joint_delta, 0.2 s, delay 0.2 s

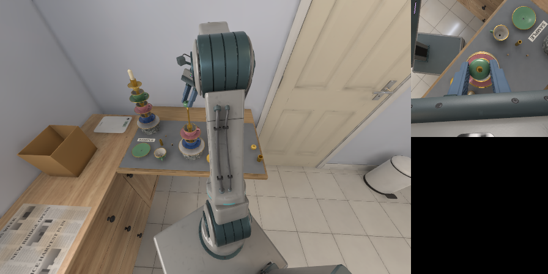R joints 17 18 -11 89 27 93 48, 492 -101 1183, -9 49 -87, 98 19 1, 30. Torso joints 542. Base. Head -31 48. Camera -9 109 1553, 58 -35 -74, -52 -86 0

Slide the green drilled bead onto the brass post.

R501503500507500492494492 B500500500 E501500
